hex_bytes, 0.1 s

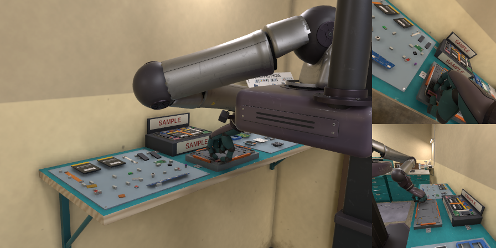R 115 338 1012, 0 100 0, -66 0 75, 6, tips 17 32 106, 18 62 108, 7 43 69, -10 41 61, -22 40 56. Base. Camera 355, 1 21 98, 100 -3 0

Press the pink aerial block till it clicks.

8008037FC800800800F0080080080080080080080080080C800800800800800800800800800
